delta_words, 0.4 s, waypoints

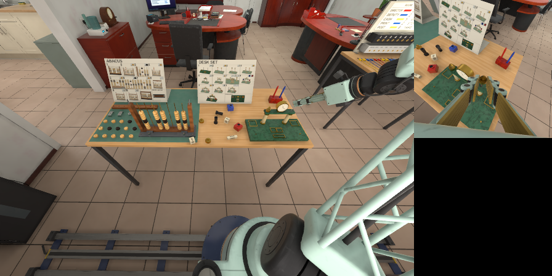R 522 486 638, -28 75 60, 90 0 43, 23. Base. Camera 1447, 0 79 62, 100 0 0

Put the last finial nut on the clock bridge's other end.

R right 1 down 15 near 2 tipaway 3 ccw 5 tipleft 2 close 9 B500500500
